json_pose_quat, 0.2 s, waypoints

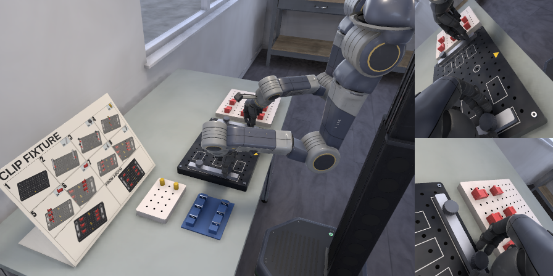R 387 -65 36, 0 0 -100, 52 -85 0, 29, tips 15 25 124, 24 69 125, 6 69 125, -10 41 62, -21 40 56. L 390 235 36, 0 0 -100, -4 100 0, 28, tips 15 -25 125, 24 -68 126, 6 -68 125, -10 -41 63, -21 -40 57. Base. Camera 196 962 709, 28 -76 -59, -94 -35 1
{"right": {"position": [0.387, -0.065, 0.036], "rotation": [0.000, 0.963, 0.271, -0.001], "gripper": 0.029, "thumb": [0.015, 0.025, 0.124], "index": [0.024, 0.069, 0.125], "middle": [0.006, 0.069, 0.125], "ring": [-0.010, 0.041, 0.062], "little": [-0.021, 0.040, 0.056]}, "left": {"position": [0.390, 0.235, 0.036], "rotation": [0.002, -0.019, 1.000, 0.000], "gripper": 0.028, "thumb": [0.015, -0.025, 0.125], "index": [0.024, -0.068, 0.126], "middle": [0.006, -0.068, 0.125], "ring": [-0.010, -0.041, 0.063], "little": [-0.021, -0.040, 0.057]}, "base": [0.000, 0.000, 0.000]}

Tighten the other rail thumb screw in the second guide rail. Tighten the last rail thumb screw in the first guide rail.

{"right": {"position": [0.387, -0.066, 0.036], "rotation": [0.000, 0.961, 0.276, -0.005], "thumb": [0.016, 0.024, 0.124], "middle": [0.006, 0.068, 0.125], "ring": [-0.010, 0.041, 0.064], "little": [-0.022, 0.040, 0.058]}, "left": {"position": [0.390, 0.236, 0.035], "rotation": [-0.002, -0.021, 1.000, 0.000], "thumb": [0.016, -0.024, 0.125], "index": [0.024, -0.069, 0.126], "middle": [0.007, -0.068, 0.125], "ring": [-0.010, -0.041, 0.065], "little": [-0.021, -0.039, 0.058]}}
